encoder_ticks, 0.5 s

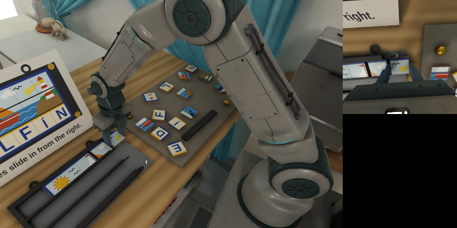R joints -13 37 -13 109 13 36 -1, 545 24 21, 0 0 -100, -12 -99 0, 49. Torso joints 475. Camera 189 395 626, 29 -66 -70, -87 -48 9
1897,2468,1897,3286,2198,2456,2037,49,475

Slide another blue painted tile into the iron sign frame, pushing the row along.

1832,2479,1899,3262,2200,2466,2105,64,475
